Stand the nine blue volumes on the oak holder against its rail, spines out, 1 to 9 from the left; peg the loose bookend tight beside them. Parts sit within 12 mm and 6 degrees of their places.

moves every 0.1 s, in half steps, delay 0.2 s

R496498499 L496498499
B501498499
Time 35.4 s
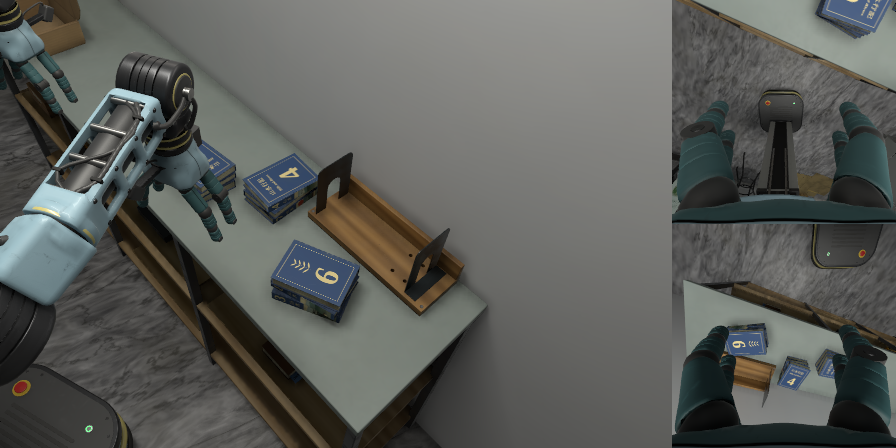C552 R452654376500600500410500544112t519434631i519566631m481566631r481434631e424613306 L370660447500600500590500456112t519566631i519434631m481434631r481566631e295618441

B503493497
B505486494
R504502497 B508479491
B510472487
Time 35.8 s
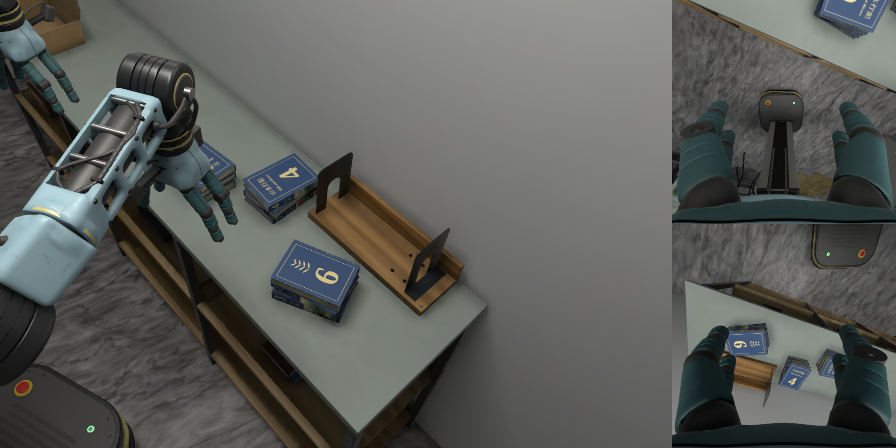C552 R453653375500600500411500545112t519434631i519566631m481566631r481434631e425613305 L372659447500600500589500455112t519566631i519434631m481434631r481566631e297618441

L504500497 B513465484
B515459482
B517454480
B518450478
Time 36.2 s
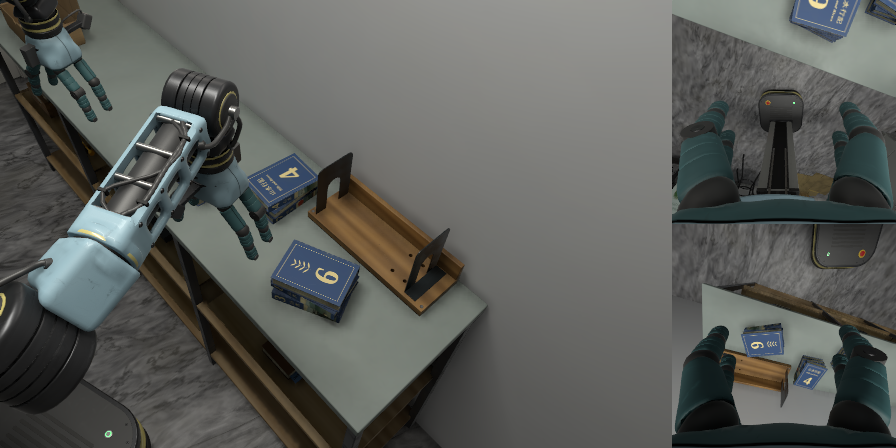C552 R469654368500600500412500548112t519434631i519566631m481566631r481434631e436613300 L390659443500600500587500452112t519566631i519434631m481434631r481566631e312618440

B519446476
B520442475
B521440474
B522439473
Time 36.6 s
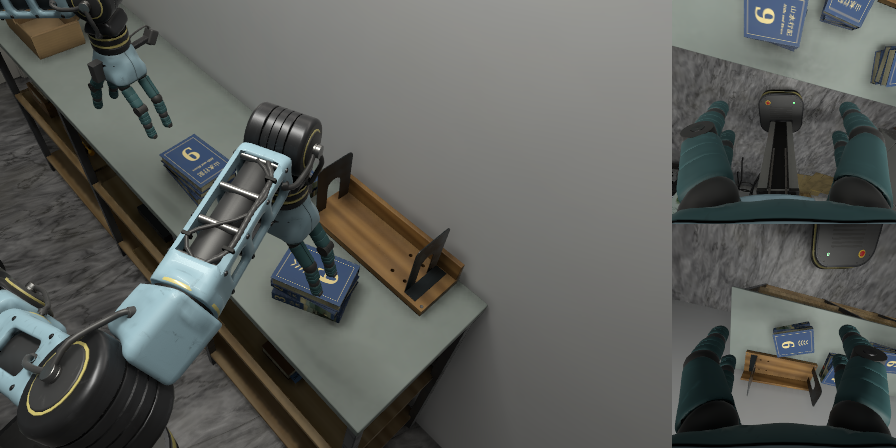C552 R493654354500600500416500554112t519434631i519566631m481566631r481434631e455613289 L421660434500600500584500446112t519566631i519434631m481434631r481566631e341618437

B522438472
B522438472
B522439473
B521441474
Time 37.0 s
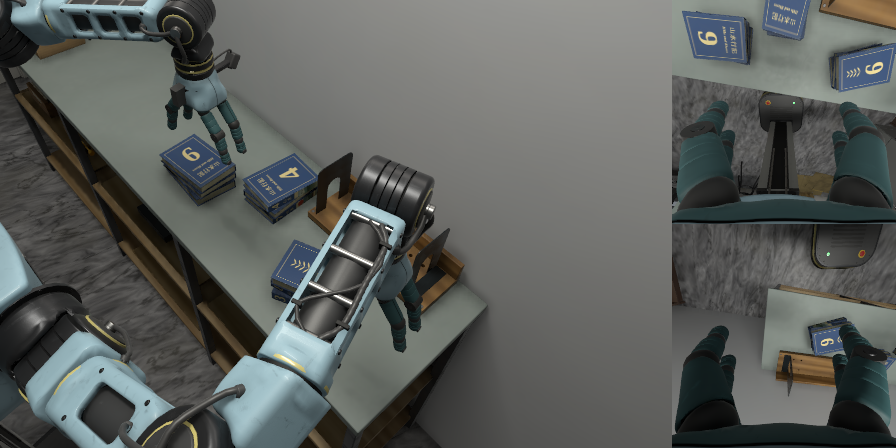C552 R522654335500600500421500561112t519434631i519566631m481566631r481434631e478613274 L456660421500600500579500439112t519566631i519434631m481434631r481566631e376618430

B520444475
B519447477
B518451479
B516456481
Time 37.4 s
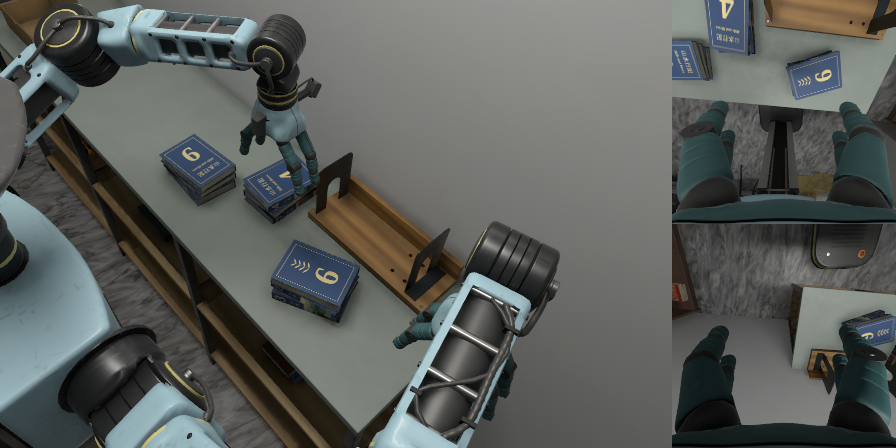C552 R547654315500600500426500567112t519434631i519566631m481566631r481434631e499613257 L488660406500600500574500433112t519566631i519434631m481434631r481566631e409618422

B514462483
B512468486
B509475489
B507482491
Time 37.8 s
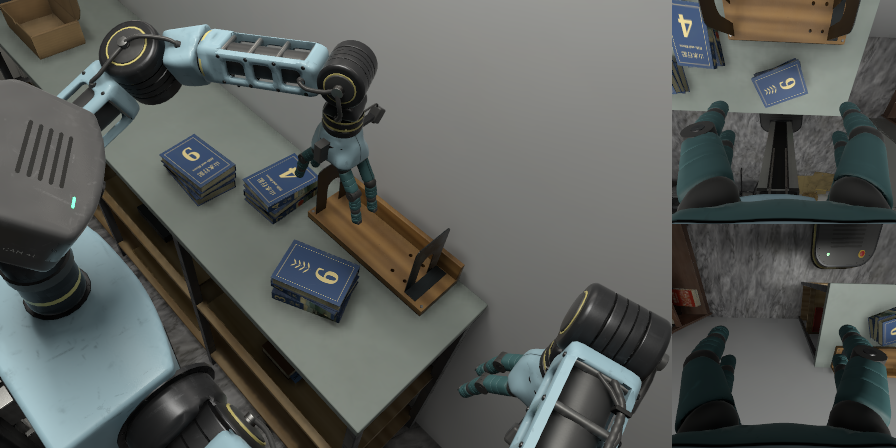C552 R565654300500600500429500571112t519434631i519566631m481566631r481434631e514613244 L510660394500600500571500429112t519566631i519434631m481434631r481566631e434618413

B504488494
hold
hold
hold
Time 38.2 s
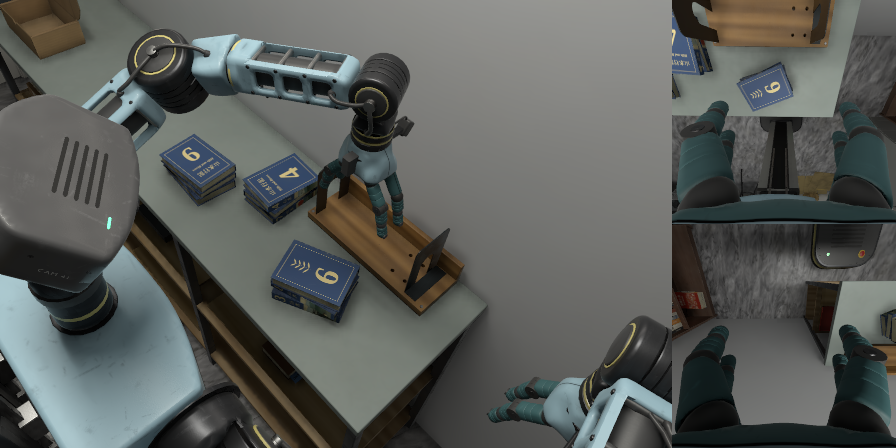C552 R571654294500600500431500572112t519434631i519566631m481566631r481434631e520613238 L519659389500600500569500427112t519566631i519434631m481434631r481566631e445618409

hold
hold
hold
hold
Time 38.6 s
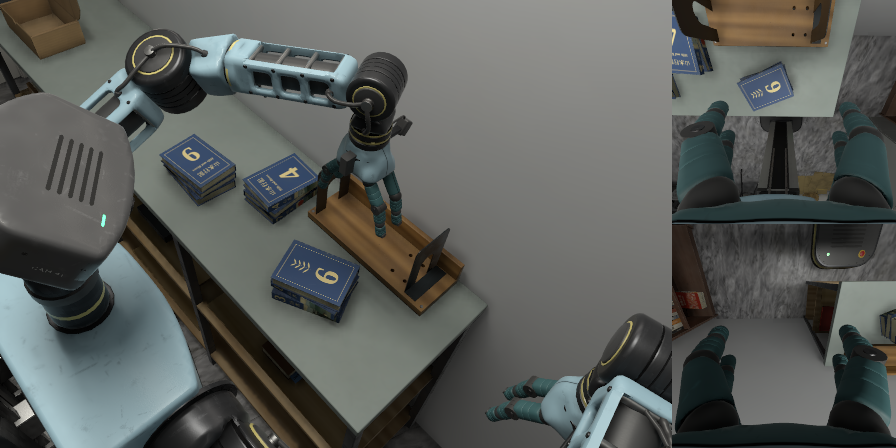C552 R570654294500600500431500572112t519434631i519566631m481566631r481434631e520613237 L518659389500600500569500428112t519566631i519434631m481434631r481566631e445618409

hold
hold
R493502507504504501500 L490500510
R493506516511510506500 L484500523
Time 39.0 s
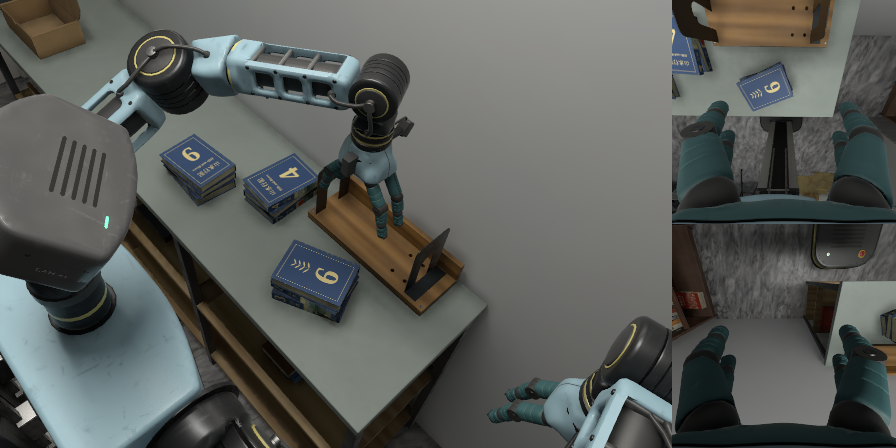C552 R571654294500600500431500572112t519434631i519566631m481566631r481434631e520613237 L519659389500600500569500428112t519566631i519434631m481434631r481566631e445618409

R486514535520520513500 L472500548500502500500
R479522554532532519500 L458498574
R471530578544544529500 L440498610500504500500
R467536599553556537500e522554486 L424500637500504500500
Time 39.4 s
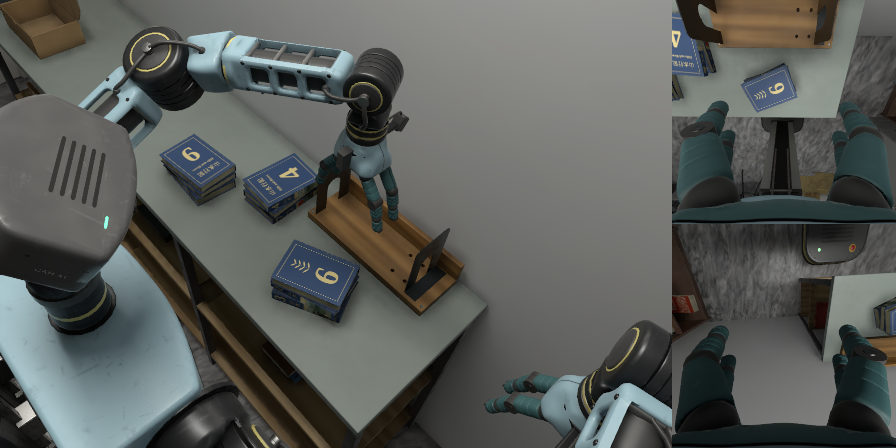C552 R570655297496600507436492576112t519434631i519566631m481566631r481434631e521614237 L516660393500600500569500427112t519566631i519434631m481434631r481566631e443618411

R465538616561562546500e524564484 L412510659500506500500
R465540624564566552500e519566482 L406528671500506500500
R466538630565568556500e518564485 L403562677500506500500
R466538632563568558500 L401596676500506502500
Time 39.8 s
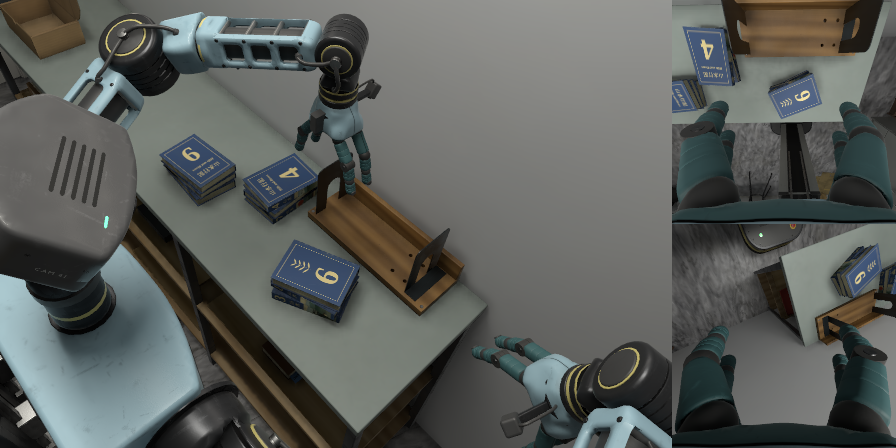C552 R565661313483591537465460584112t519434631i519566631m481566631r481434631e524621235 L505660415501600500567499425112t519566631i519434631m481434631r481566631e432620421

R466536634561568560500 L406630669502506502500
R466534634559568561500 L412652657502506502500
R468532631560568563500 L424662633
R468530629560568565500 L437658606502504500500e461560519
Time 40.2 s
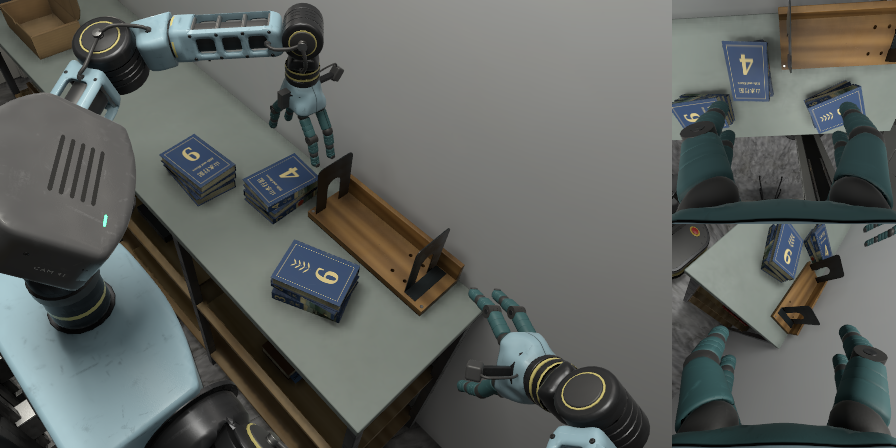C552 R560667335478567571512429570112t519434631i519566631m481566631r481434631e527631233 L491675442500600499564499423112t519566631i519434631m481434631r481566631e417628431

R467530624560568565500 L456634573e478550512
R463528616560568567500 L471602544
R462528608560568567500 L485564521
R459524603560568567500e538636556 L493534509
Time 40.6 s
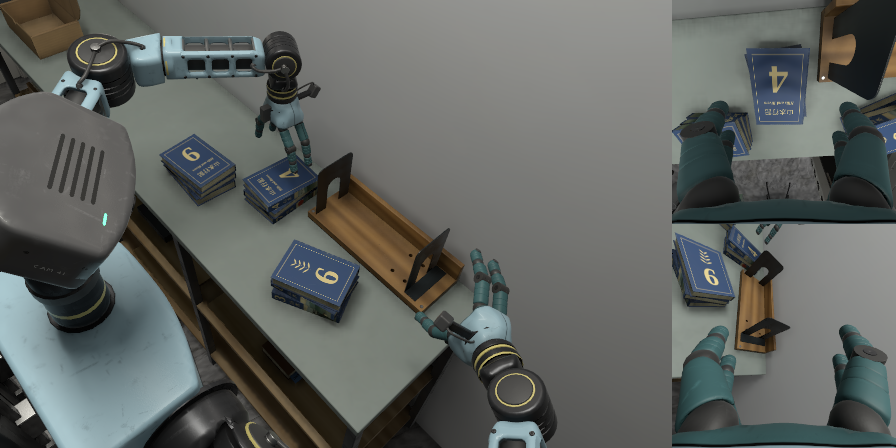C552 R555671356491535593557425533112t519434631i519566631m481566631r481434631e530640234 L482698458500600499563499422112t519566631i519434631m481434631r481566631e409638434

R456522597559568569500
R449514594556568567500
R446512587552566568500
R447510578546562565500
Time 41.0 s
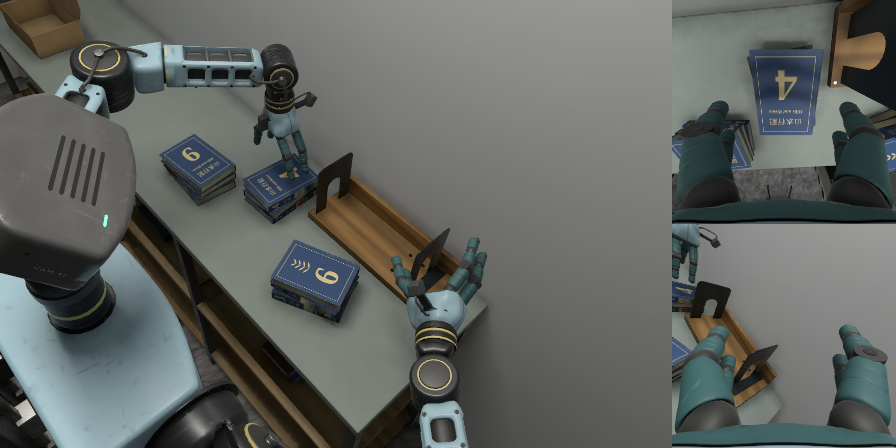C552 R550674373520505598585449485112t519434631i519566631m481566631r481434631e536659241 L481704460500600500562500422112t519566631i519434631m481434631r481566631e409641435

R452508563536554557500e455662640
R460504550528544546500
R473502531520532531500
R483500519512520520500
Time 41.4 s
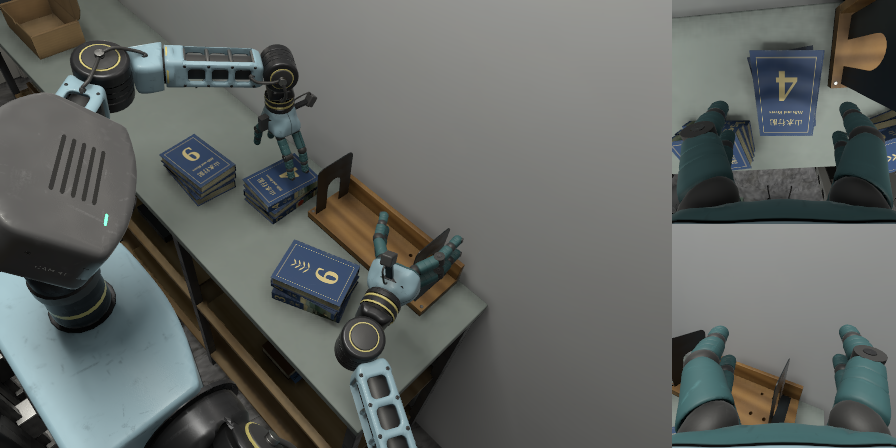C552 R544676385550494586585486449112t519434631i519566631m481566631r481434631e535686261 L481705461500600500563500422112t519566631i519434631m481434631r481566631e409641435

hold
hold
hold
R498498498
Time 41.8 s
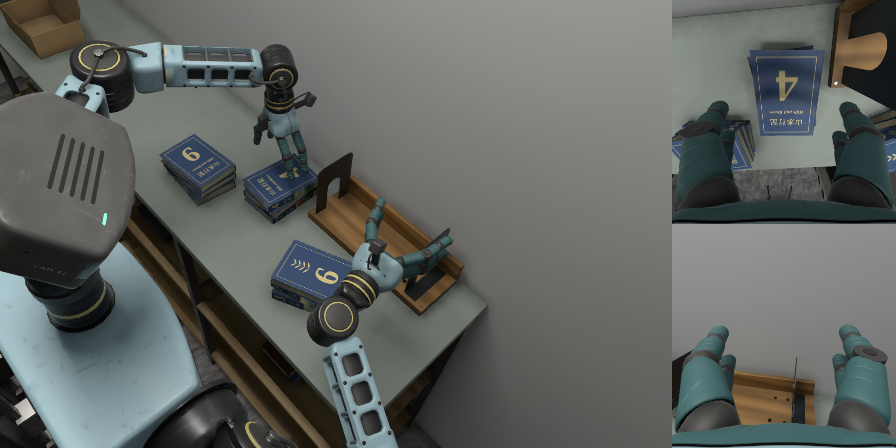C552 R542676388560495579580499439112t519434631i519566631m481566631r481434631e529697273 L481705461500600500563500422112t519566631i519434631m481434631r481566631e409641435

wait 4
R497498496 L497498496
hold
L497496496
hold
hold
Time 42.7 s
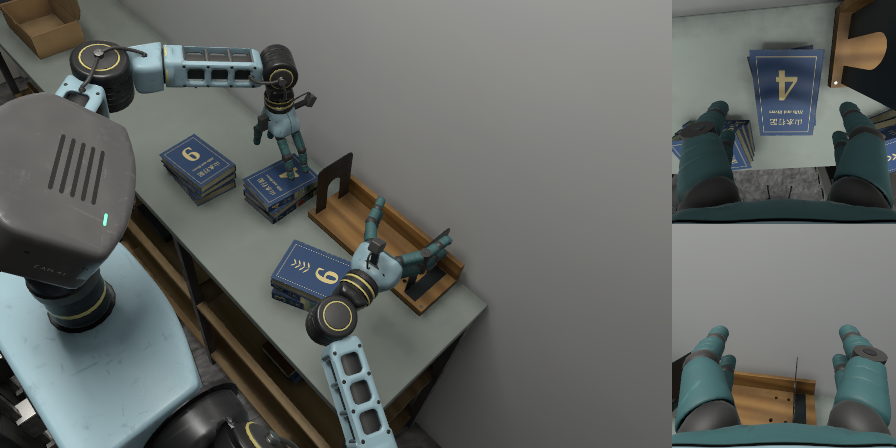C552 R541676388561495579579500439112t519434631i519566631m481566631r481434631e529698273 L481705460500600500563500422112t519566631i519434631m481434631r481566631e408641435

hold
Rt500506500i500494500m500494500r500506500 L504508501
Rt500512500i500488500m500488500r500512500 L509518505500498500500
Rt500512500i500488500m500488500r500512500 L520536511
Rt500511500i500489500m500489500r500511500 L527550518
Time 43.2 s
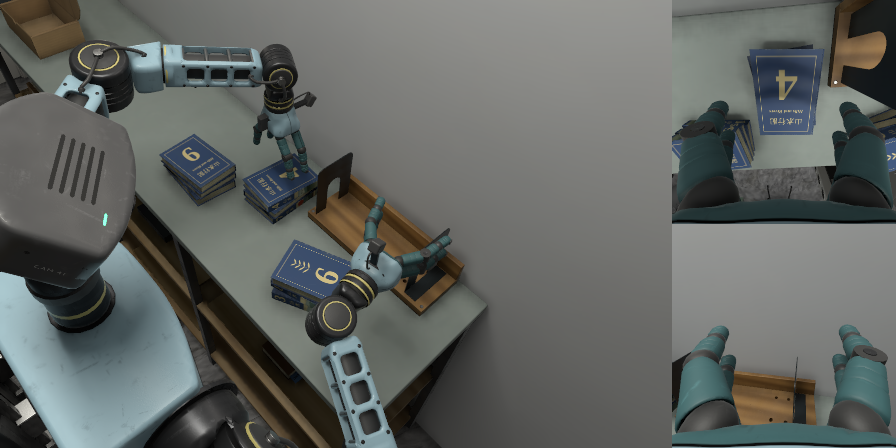C552 R541676388561495579579500439112t519436631i519565631m481565631r481435631e529698273 L481705460500600500563500422112t519566631i519434631m481434631r481566631e408641435

Rt500511500i500489500m500489500r500511500 L532558521
Rt500511500i500489500m500489500r500511500 L530560521
Rt500511500i500489500m500489500r500511500 L523556514
Rt500511500i500489500m500489500r500511500 L514550510
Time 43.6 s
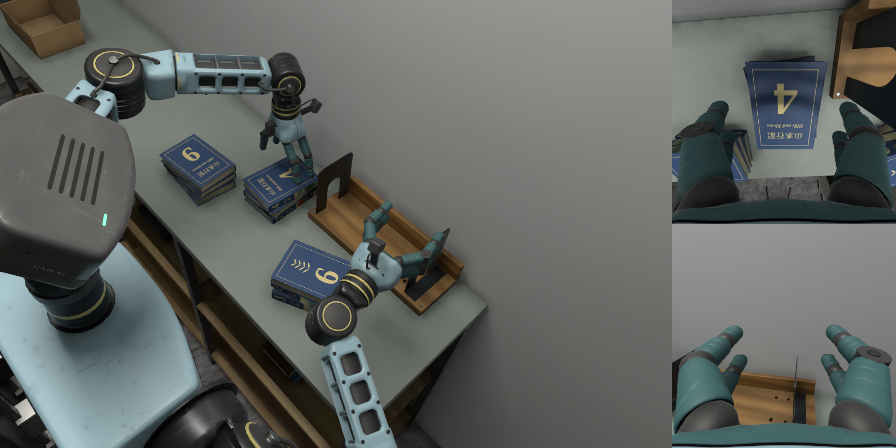C552 R541676388561495579579500439083t519451631i519550632m481550632r481450632e529698273 L485711463500600500563500423112t519566631i519434631m481434631r481566631e414645434

Rt500504500i500489500m500489500r500511500 L505544503
Rt500505500i500496500m500496500r500504500 L502540500
Ri500496500m500496500r500504500 L500532498
Rt500507499i500492499m500492499r500508499 L498524498
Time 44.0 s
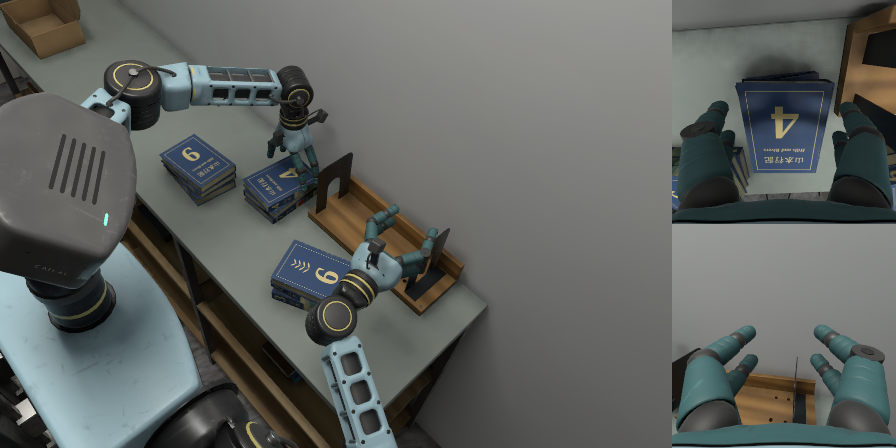C552 R541676388561495579579500439058t519463631i519538632m481538632r481462632e529698273 L488720465500600500563500422112t519566631i519434631m481434631r481566631e420649433

Rt500501499i500499499m500499499r500501499 L498514498
Ri500499500m500499500r500501500
hold
hold
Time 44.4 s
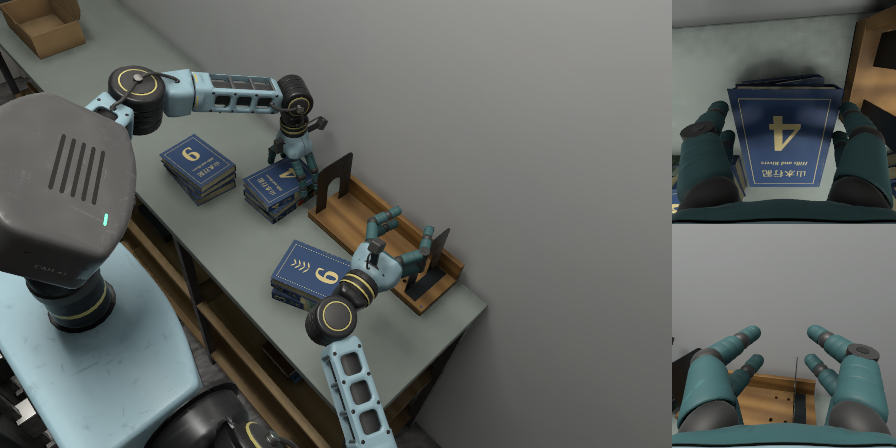C552 R541676388561495579579500439047t519468631i519532631m481532631r481468631e529698273 L488725465500600500563500423112t519566631i519434631m481434631r481566631e420651433

Rt500500501
hold
Lt500494500i500506500m500506500r500494500
R500498498502502502500 Lt500488500i500512500m500512500r500488500
Lt500489500i500512500m500512500r500488500
Lt500491503i500516504m500516504r500484504
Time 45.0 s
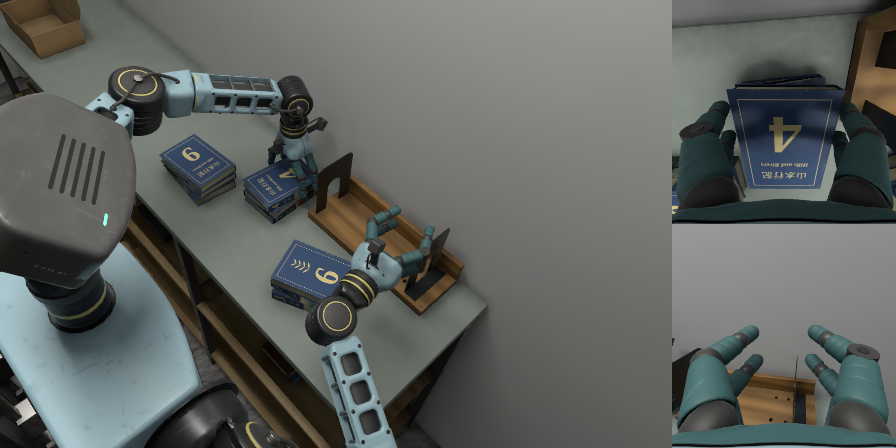C552 R541676388561495579579500439050t519466631i519533631m481533631r481467631e529698273 L488725465500600500563500423109t519563631i519437631m481437631r481563631e420651433

R499500496500500500500 Lt500478505i500538504m500537504r500463504
L500494498t500467503i500554499m500553499r500447499
L500490498t500466502i500555498m500554498r500446498
L500470498i500554497m500554497r500446497
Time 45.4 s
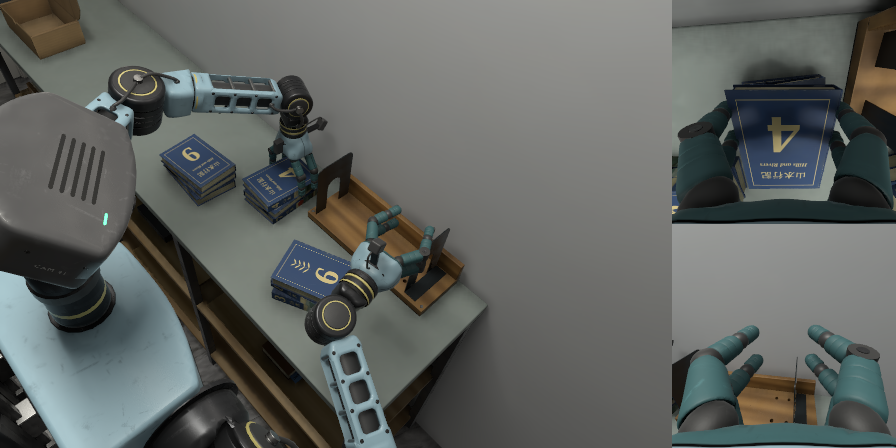C552 R541676388561494579579501439050t519467631i519533631m481533631r481467631e528698274 L488725465500600500563500423100t519558632i519442632m481442632r481558632e420651433

R496498501500500498500 L499444496t500466502
R486498502497500494500 L501408492500504500500
R471498509492498487500 L505376483500510500500
R445496520481498473500 L517344471500524500500
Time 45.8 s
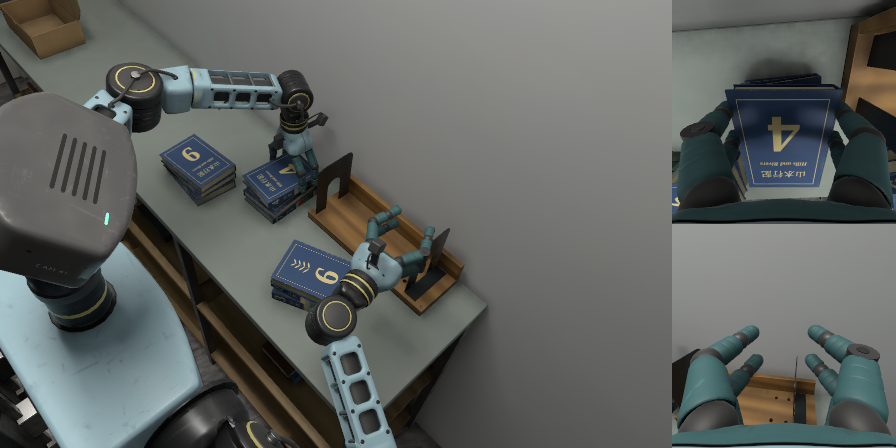C552 R541676388561494579579500439050t519467631i519533631m481533631r481467631e528698273 L488720465500600500563500422099t519558632i519442632m481442633r481558632e420650433

R418494532470496456500 L527324455500536502500e514424487
R388490546458494436500 L538314437500550502500e531420480
R366486556450492421500 L547316419498560502500e542422470
R351478563442492413500 L555334405498568502500
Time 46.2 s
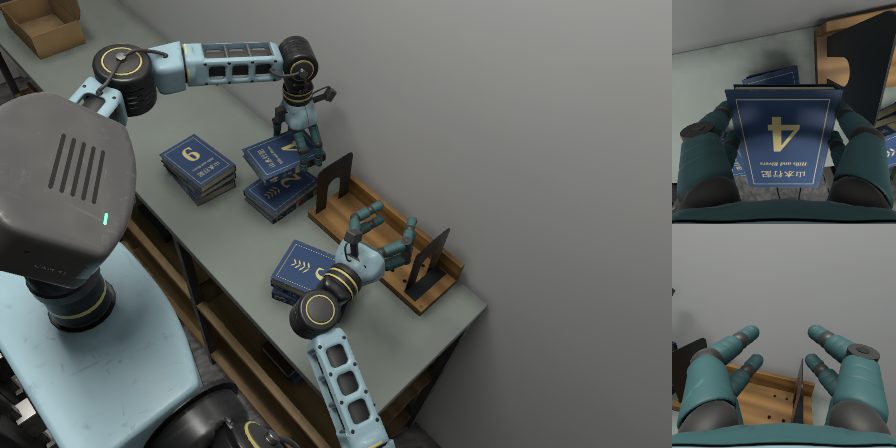C552 R533675392559494580578481441050t519467631i519533631m481533631r481467631e528699278 L491697461501600501553500415099t519558632i519442632m481442633r481558632e418641433

R345472564440492409500 L559358396498572500500
R347468563437490405500 L562394392498574500500
R356468560437490405500e480458631 L562426392500574500500
R379470550438490409500e486446616 L561458394500574500500
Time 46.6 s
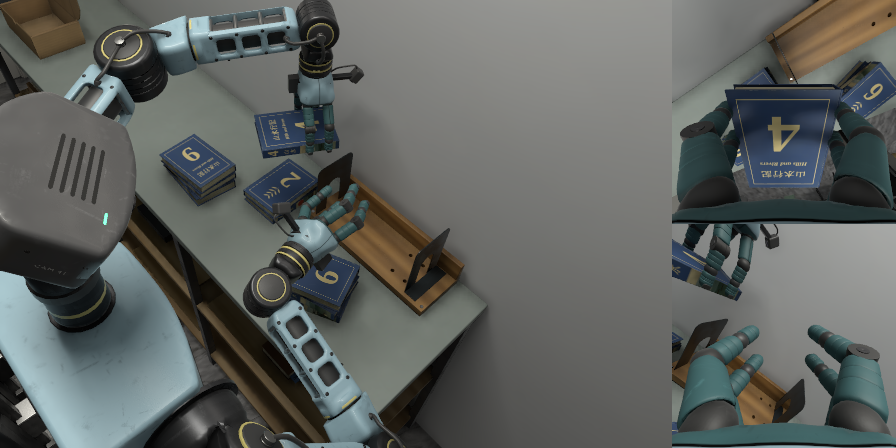C552 R510672402553493584559432457050t519467632i519533631m481533631r481467631e526699295 L499672447500600500519500402099t519558632i519442632m481442633r481558632e425630428

R403472537443490415500e492442595 L558480401500572500500
R437478523453492429500e501448565 L552492412500564500500
R464486514464494447500 L542496426500556500500
R488490512478496467500 L531498444500542500500
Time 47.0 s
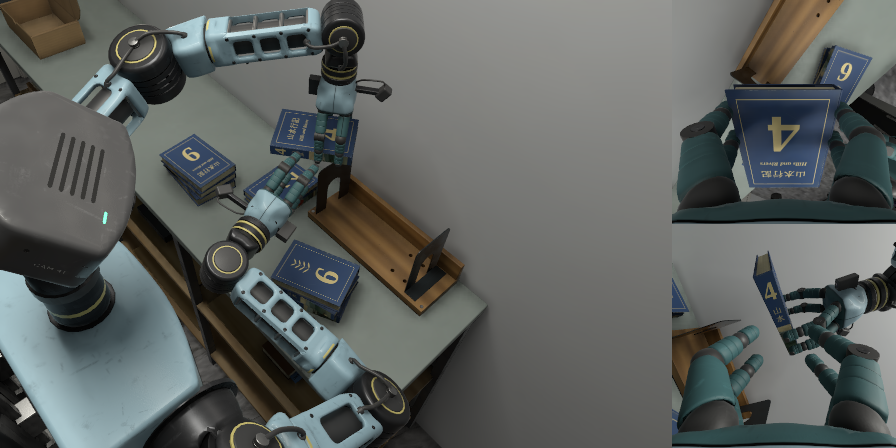C552 R491668410547497588519403486050t519467632i519533631m481533631r481467631e523692315 L509665431500600500479501402099t519558632i519442632m481442633r481558632e433626423

R501494518487498482500 L520498462498530500500
R511498530 L510498478
R519498539
R519498539
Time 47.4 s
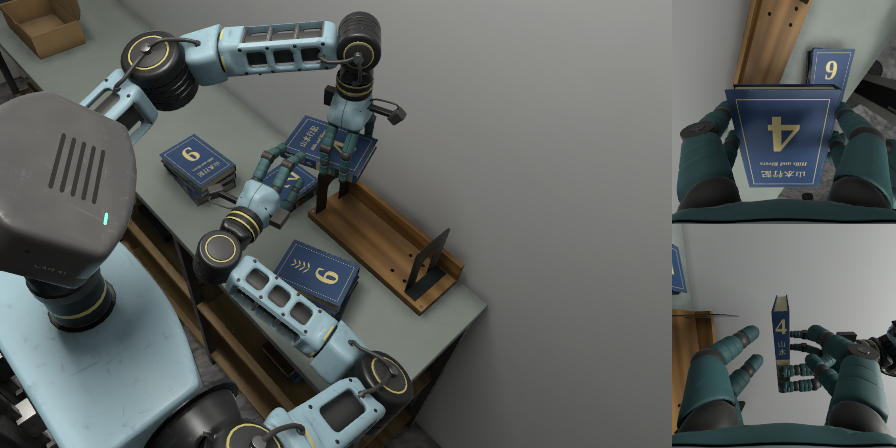C552 R489667413545499589500400499050t519467632i519533631m481533631r481467631e523687320 L514665423500600500457500410099t519558632i519442632m481442633r481558632e439626419

R518498533
R512498520
hold
R500498502
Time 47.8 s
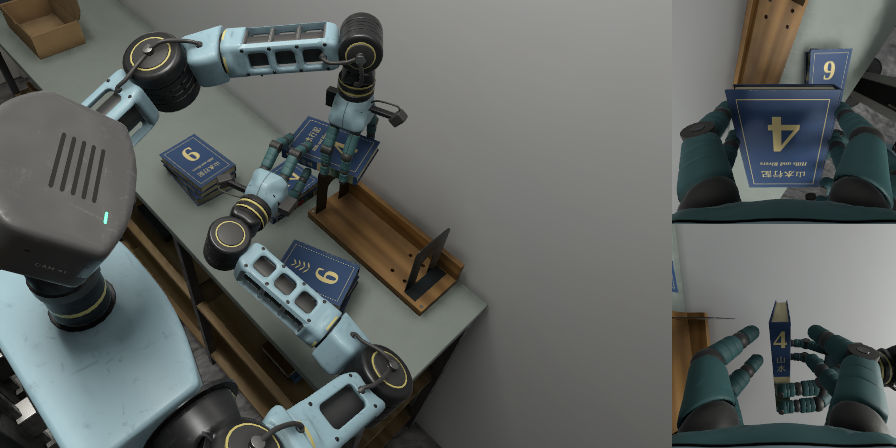C552 R492667419545500589500400500050t519467632i519533631m481533631r481467631e523685322 L515665422500600499456500410099t519558632i519442632m481442633r481558632e439626419

hold
L497496496502500502500
hold
hold
hold
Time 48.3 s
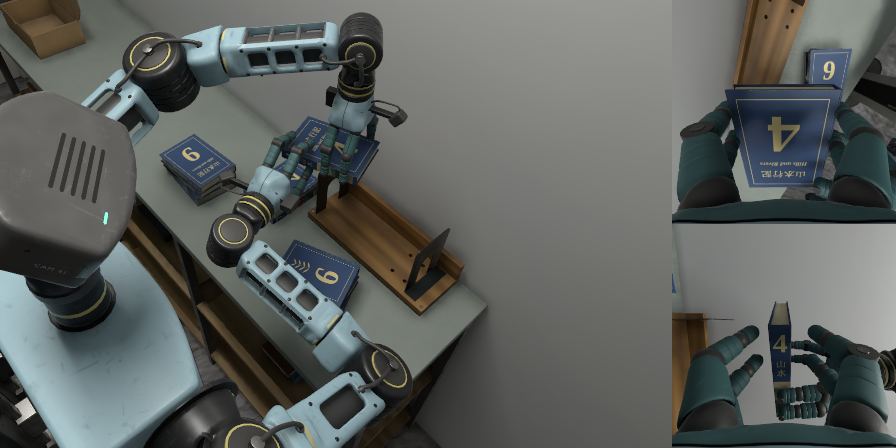C552 R492667420545500589500400500050t519467632i519533631m481533631r481467631e523685322 L515665422500600500456500410099t519558632i519442632m481442633r481558632e439626419

R500500498500498500500t500512500i500488500m500488500r500512500
R499502496500496500500
Rt500513500i500487500m500487500r500513500
R497502496498496498500t500505499i500496499m500496499r500504499
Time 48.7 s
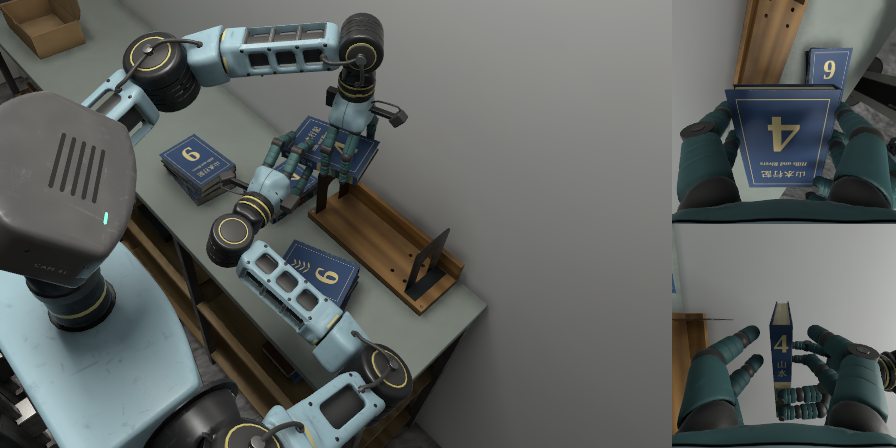C552 R492667420545500590500400500045t519469632i519531632m481531632r481469632e523685322 L514665422500600500456500410099t519558632i519442632m481442633r481558632e439626419

Rt500506498i500491497m500491497r500509497
Rt500506500i500494500m500494500r500506500
R500498498500498500500t500504500i500496500m500496500r500504500
Rt500501500i500498500m500498500r500502500
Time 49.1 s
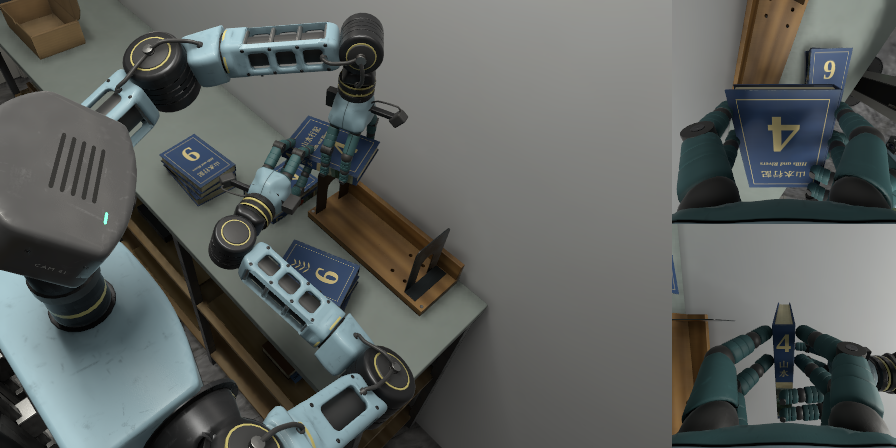C552 R492667420543501590499400501021t519481631i519519631m481519631r481481631e524685321 L515665422500600500456500410099t519558632i519442632m481442633r481558632e439626419

Rt500506497i500488495m500489495r500511495
Rt500512494i500480491m500481491r500519491 L499498496500500500500
Rt500513494i500479490m500479490r500521490
Rm500480491r500520491
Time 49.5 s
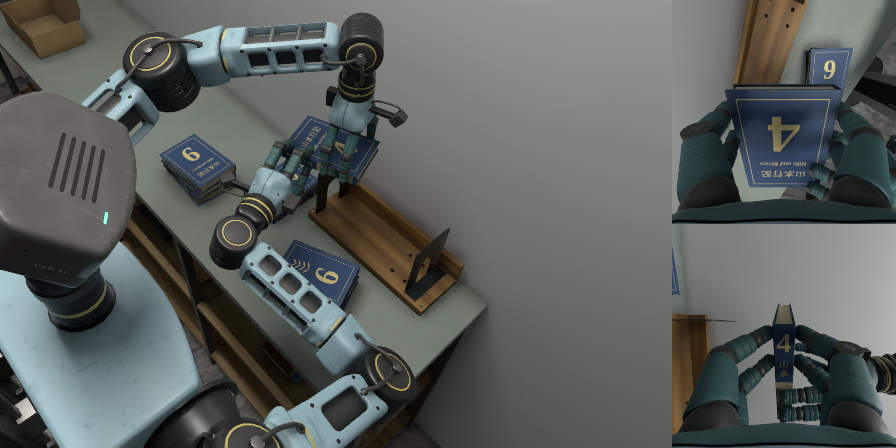C552 R492667420542501591499400501016t519484631i519516631m481516630r481484630e524685321 L515665422500600500456500410099t519558632i519442632m481442633r481558632e439626418

L498498498t500474503i500542501m500541501r500458501
L498496498t500491502i500514503m500514503r500486503
L498486498t500501500i500499500m500499500r500501500
L497458496t500503500i500497500m500497500r500503500
R499498496503502504500 L498426498t500503500r500503500
R505496495510504512500 L491410506
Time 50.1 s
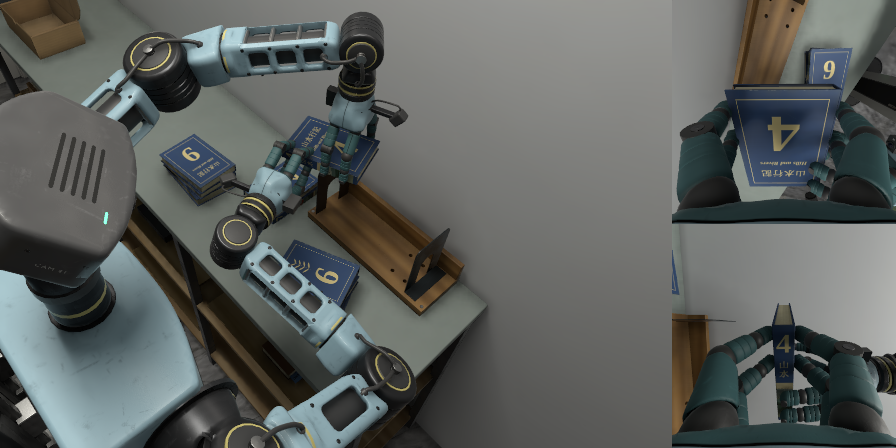C552 R492667421542501591499400501015t519484630i519516630m481516630r481484630e524685321 L515664422500600500456500410104t519560632i519440632m481440632r481560632e440625418

R511492496518506523500 L480414516500496500500t500503500i500497500m500497500r500503500
R520490497532510541500 L457440542500488500500t500503499i500497499m500496499r500503499
R528488497542512556500e478534490 L435466568500476500500t500503499i500497499
R538488495550516568500e472538489 L409488597500458500500i500498499
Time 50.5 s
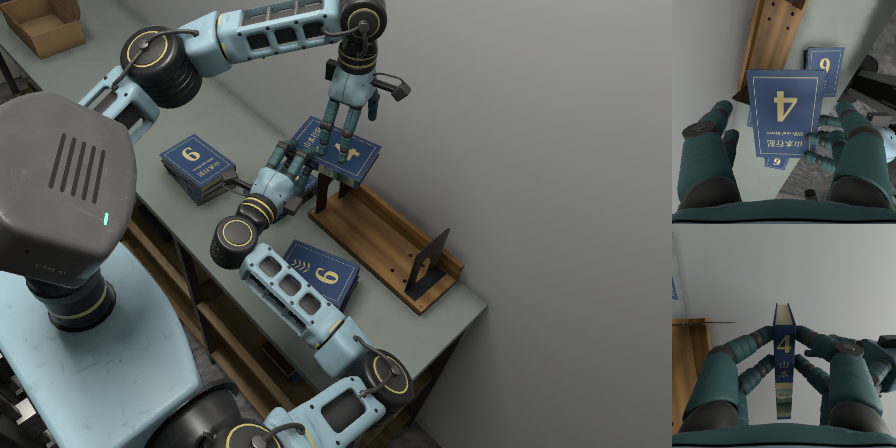C552 R494667420544499590508400495015t519485630i519516630m481516630r481484630e523686321 L513652424500600500457500410110t519563632i519437632m481437632r481564632e441621415

R544486496556518576500e466540490 L392504614500442500500m500498499
R548486494561520581500e458540491 L383528624500430500500t500501500r500501500
R552488493563520582500e454538494 L385556621500424500500i500499500
R554492493563520582500e451536498 L397596607500420502500
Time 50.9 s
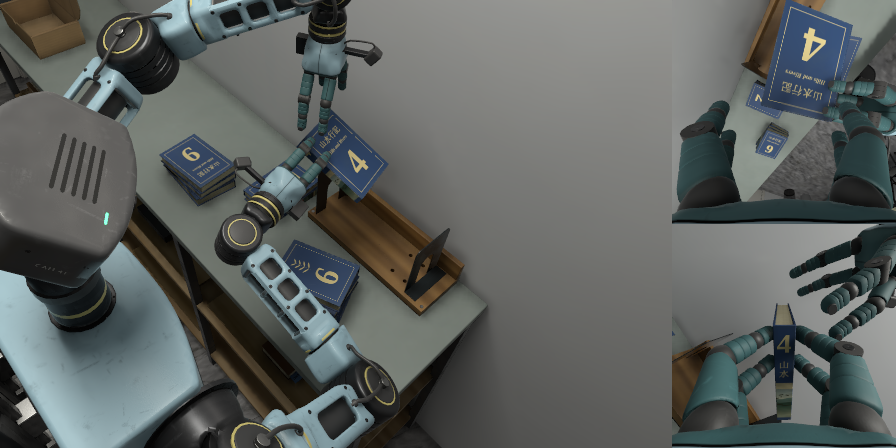C552 R500665420553494585541415468015t519485630i519516630m481516630r481484630e519692319 L500650439501600500478500402112t519565631i519435631m481435631r481565631e431620421

R554494493561520583500e450532503 L416630588500420502500
R550496493558520579500e448526507 L441658559500420502500
R543496492555518574500e451520509 L465672532500422502500
R533498492547516561500e459514509 L482680513502428502500
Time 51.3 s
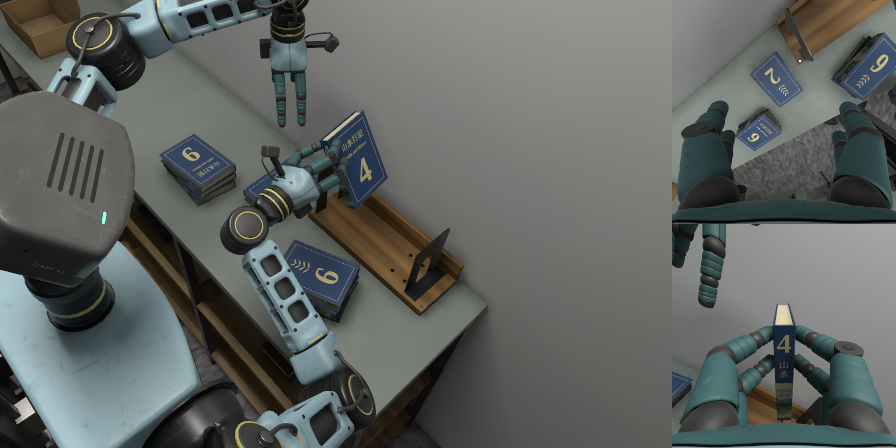C552 R508664419564494576567456440015t519484630i519516630m481516630r481484630e512698318 L484665457500600500521499402112t519566631i519434631m481434631r481566631e415626430

R523498494536512546500 L492676501502438500500
R515498495523508528500 L495658497502456500500e493552509
L497632494500472498500
L497594496
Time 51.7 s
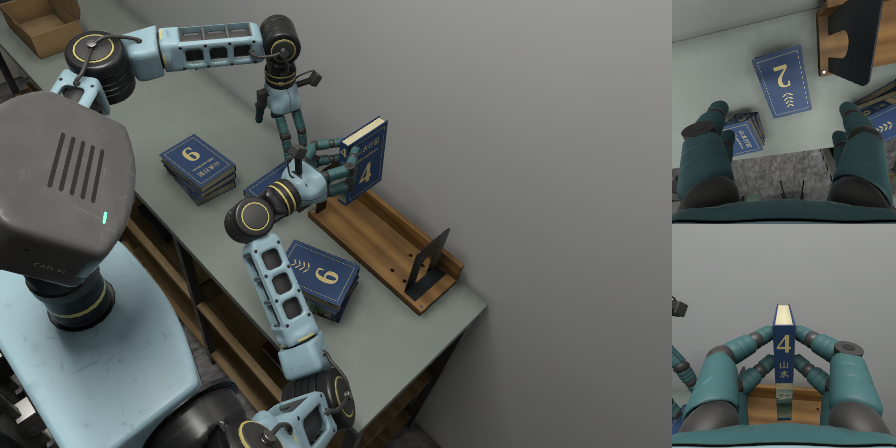C552 R514664419571499570570495429015t519484630i519516630m481516630r481484630e505701320 L481693460499600500556500417112t519566631i519434631m481434631r481566631e409637434

R499496496502500502500 L499558496
L499530496
L499512496502500500500
R499498496
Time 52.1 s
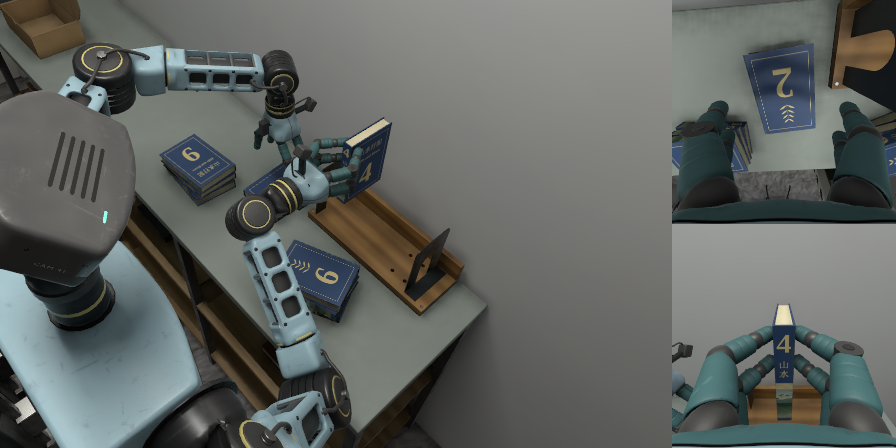C552 R515664419572500569569500428015t519484630i519516630m481516630r481484630e503701320 L481708460500600499563500423112t519566631i519434631m481434631r481566631e409642435

hold
Rt500511496
hold
R499500496 L500498498500498500500
R500510498 L504506501500494500500
R502526498502502498500 L509516507500486500500
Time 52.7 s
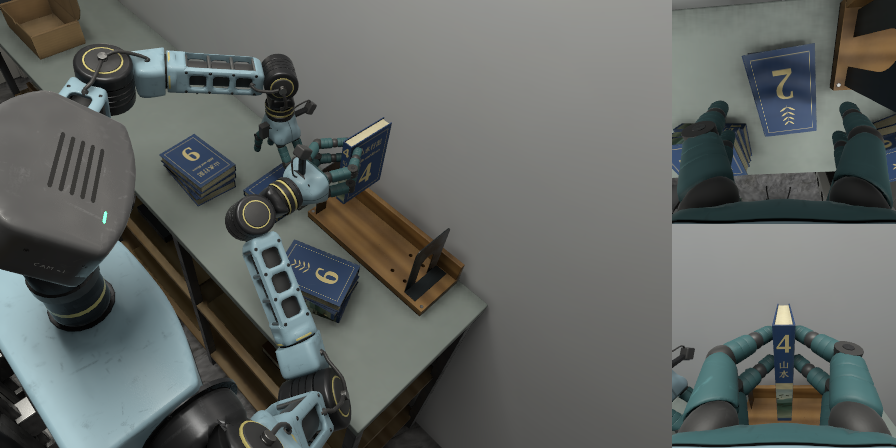C552 R514664419572500569569500428015t519484630i519516630m481516630r481484630e503701320 L481709460500600500563500423112t519566631i519434631m481434631r481566631e409643435

R504558501 L519536515500480500500
R505588503 L524550522500476500500
R507616503 L529560525502478500500
R507630503e500522465 L526562524502484500500
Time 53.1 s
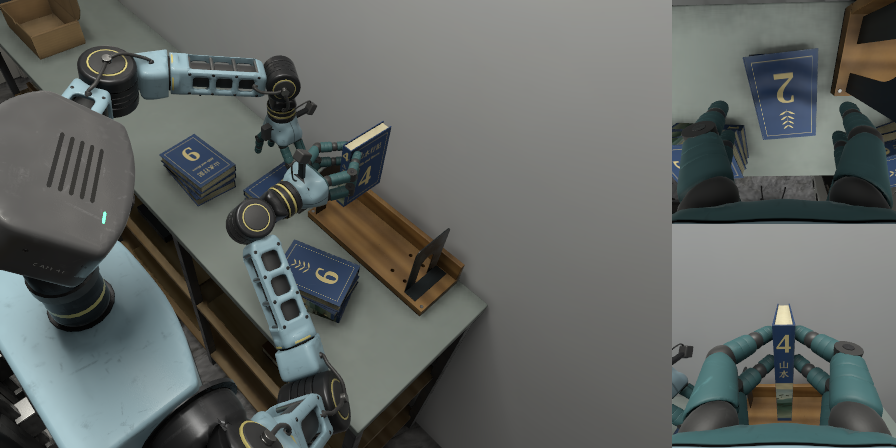C552 R515667419573499569569500427015t519484630i519516630m481516630r481484630e503702319 L482712461500600500568500426112t519566631i519434631m481434631r481566631e411644435

R507634503e499518470 L519556517
R507628503e498512478 L512550510
R506606501e495510485 L507544503
R504582499e494506491 L502540500
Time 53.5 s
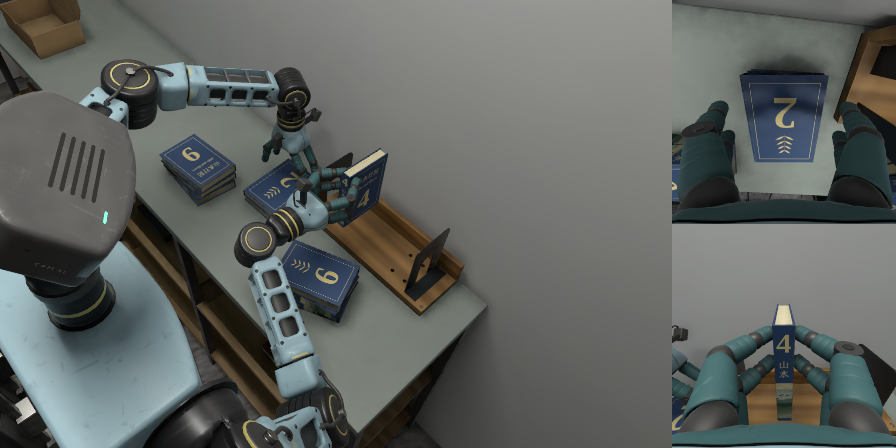C552 R516687420573499568568500427015t519484630i519516630m481516630r481484630e503706313 L487721465500600499575500433112t519566631i519434631m481434631r481566631e419649433

R502558498e495504497 L500532498
R500538498 L499522496
R500522498 L499512496
hold
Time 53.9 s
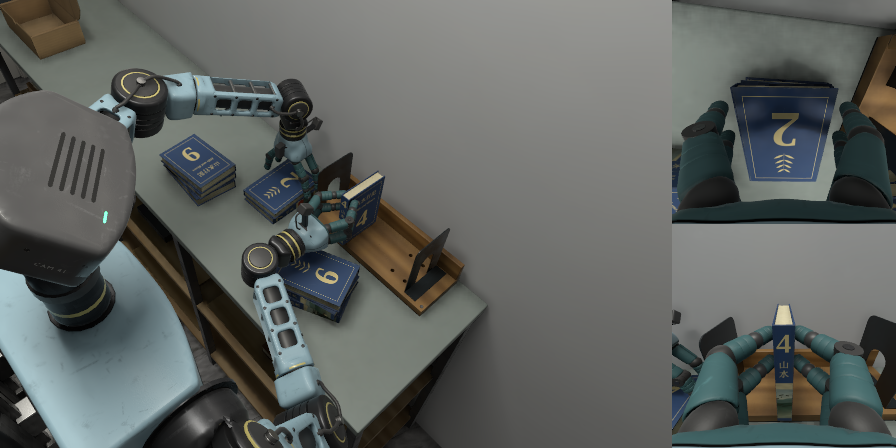C552 R517702421573499568568500427015t519484630i519516630m481516630r481484630e502707311 L487728466500600500575500434112t519566631i519434631m481434631r481566631e421653432

hold
hold
L500498498
hold
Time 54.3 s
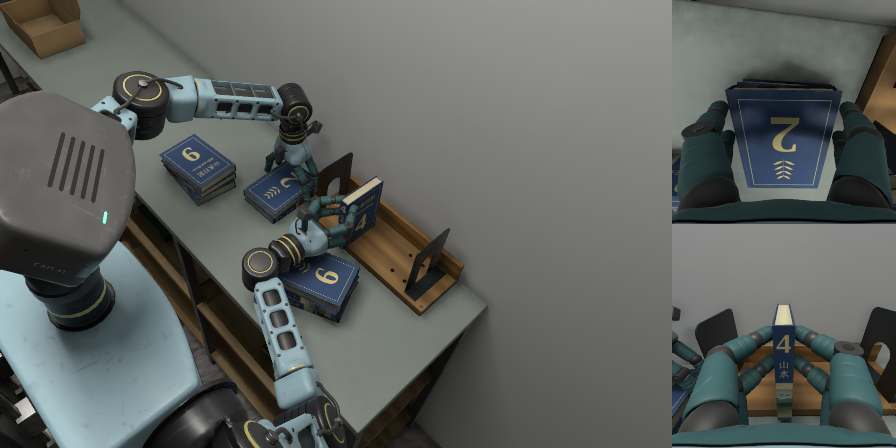C552 R517705421573499569569500427015t519484630i519516630m481516630r481484630e501707310 L487730466500600500575500434112t519566631i519434631m481434631r481566631e421654432

hold
R502500498
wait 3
Rt500506498i500490496m500490496r500510496 Lt500488500i500512500m500512500r500488500
Rt499500500i500501500m500499500r500501500
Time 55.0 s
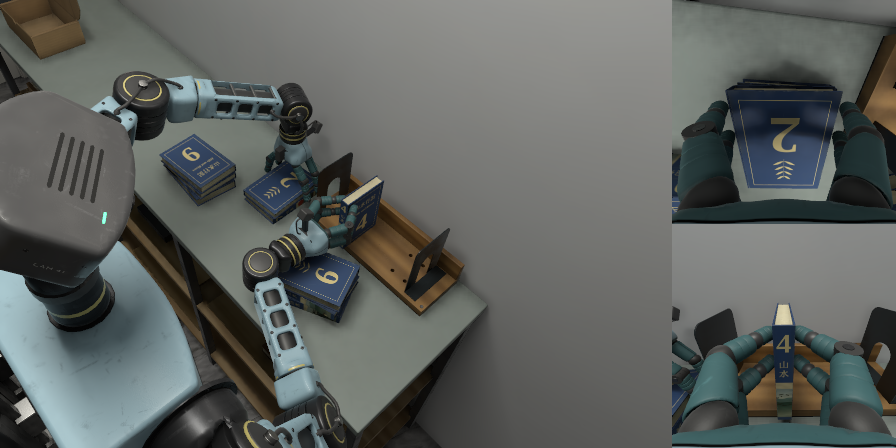C552 R517705421573499569569500427015t519484630i519516630m481516630r481484630e502707311 L487730466500600500575500434112t519566631i519434631m481434631r481566631e422654432

R499500494t500498500i500502500m500502500r500498500 Lt500490499i500511499m500511499r500489499
R494500491t500496500i500504500m500504500r500496500 Lt500495503i500511504m500512504r500490504
R480500481t500489500i500510500m500511500r500489500 L499494496t500481505i500533505m500533505r500469505
R465502476t500485500i500515500m500515500r500485500 L499486496t500468503i500551500m500551500r500450500
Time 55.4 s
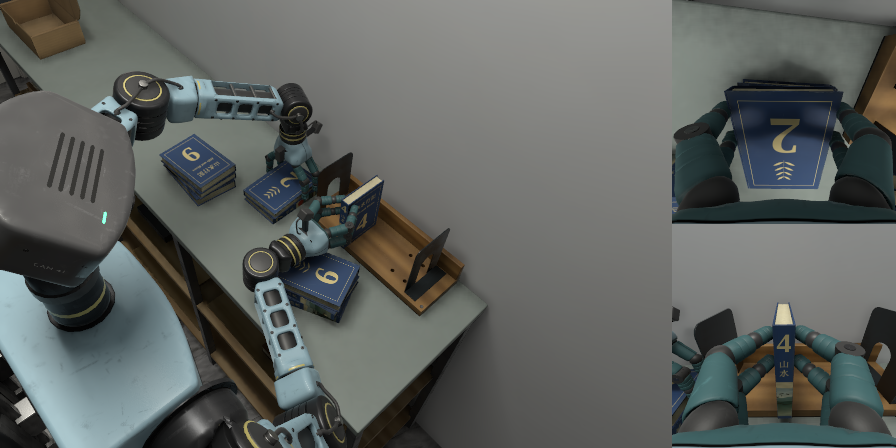C552 R517705421573499569569500427019t518483630i519518630m481517631r481483631e502707311 L487730466500600500575500434102t519558630i519440630m481440630r481559631e422654432

R452506490 L499468496t500465501i500554497m500554497r500446497
R449508509500500502500t500494500i500507500m500507500r500493500 L499440496t500465501m500554496r500446496
R457508520t500498501 L501402492500494500500i500555496m500555496r500446496
R471506521498498502500i500501501 L505366485500484500500
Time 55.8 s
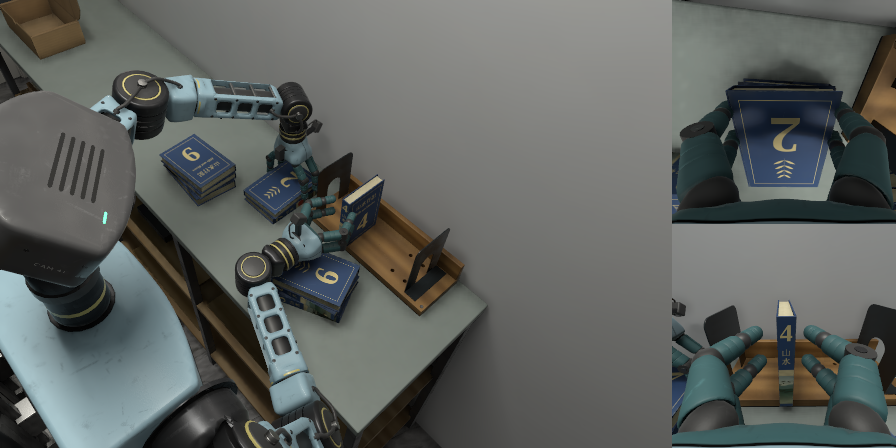C552 R513705419573499569569500427045t518469630i519530630m481530631r481470631e500709309 L487729466500600500575500434099t519557632i519442632m481442632r481558633e421653432

R491502520 L509332472500466500500
R509500519 L517308456500450500500e497416494
R522498523 L522296437498428502500e505410485
R526498524 L527298422498412502500e519412478
